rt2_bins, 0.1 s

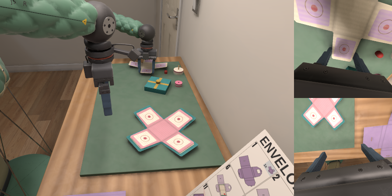R 627 -393 247, 0 0 -100, 0 -100 0, 110. L 852 132 33, -4 -13 -99, 94 -33 0, 66. Base. Camera 641 -875 586, 17 79 -59, 98 -21 0

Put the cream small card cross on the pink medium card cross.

0 128 128 128 128 128 128 0 128 128 143 128 128 128 111 128 128 128
